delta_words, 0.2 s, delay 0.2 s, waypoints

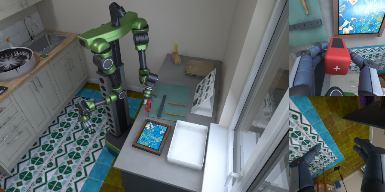R -526 1367 1106, 18 94 -29, 76 -32 -57, 84, tips 0 -51 146, 12 50 147, -12 50 147. L -12 1205 1229, -1 100 -1, -49 -1 -87, 35, tips 0 26 145, 12 -26 146, -12 -26 146. Base. Camera 1443, -2 67 74, 100 3 0

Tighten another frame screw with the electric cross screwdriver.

R right 0 tipaway 0 open 1t500500500i500500500m500500500 L left 16 down 1 away 7 cw 1 close 15t500469487i500526491m500526491
